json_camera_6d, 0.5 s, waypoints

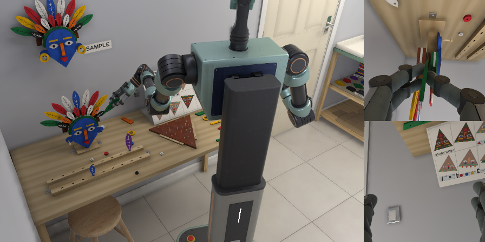R 330 -292 1843, -36 7 93, -92 10 -37, 126, tips 0 -75 146, 12 74 147, -12 74 147. L -360 -92 1802, -72 69 5, 48 55 -68, 0, tips 0 9 144, 12 -6 146, -12 -8 146. Base. Camera 1979, 1 -81 -58
{"right": {"position": [0.330, -0.292, 1.843], "rotation": [0.123, 0.992, -0.026, -0.925, 0.105, -0.366], "gripper": 0.126, "thumb": [0.000, -0.075, 0.146], "index": [0.012, 0.074, 0.147], "middle": [-0.012, 0.074, 0.147]}, "left": {"position": [-0.360, -0.092, 1.802], "rotation": [0.497, 0.469, 0.730, 0.483, 0.549, -0.682], "gripper": 0.000, "thumb": [0.000, 0.009, 0.144], "index": [0.012, -0.006, 0.146], "middle": [-0.012, -0.008, 0.146]}, "base": [0.000, 0.000, 0.000]}

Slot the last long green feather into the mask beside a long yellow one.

{"right": {"position": [0.330, -0.292, 1.843], "rotation": [0.123, 0.992, -0.026, -0.925, 0.105, -0.366], "gripper": 0.126, "thumb": [0.000, -0.075, 0.146], "index": [0.012, 0.074, 0.147], "middle": [-0.012, 0.074, 0.147]}, "left": {"position": [-0.374, -0.102, 1.806], "rotation": [0.425, 0.541, 0.726, 0.466, 0.557, -0.688], "gripper": 0.000, "thumb": [0.000, -0.011, 0.134], "index": [0.012, 0.009, 0.139], "middle": [-0.012, 0.006, 0.139]}, "base": [0.000, 0.000, 0.000]}
